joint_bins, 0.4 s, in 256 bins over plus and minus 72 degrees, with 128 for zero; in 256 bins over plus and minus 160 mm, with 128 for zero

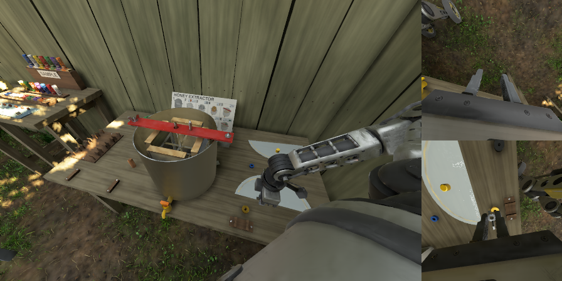R joints 56 83 -106 130 -130 57 12, 224 -321 137, 0 0 -100, -74 67 0, 17. L joints 72 70 -93 88 -96 70 -16, 425 422 200, -1 0 -100, 59 81 0, 40. Torso joints 474. Base. Head -28 44. Camera 112 -39 671, 64 -34 -69, -47 -88 0

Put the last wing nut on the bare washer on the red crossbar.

158 123 138 126 162 153 99 0 128 128 128 128 128 128 128 94 128 128 128 128 128 128
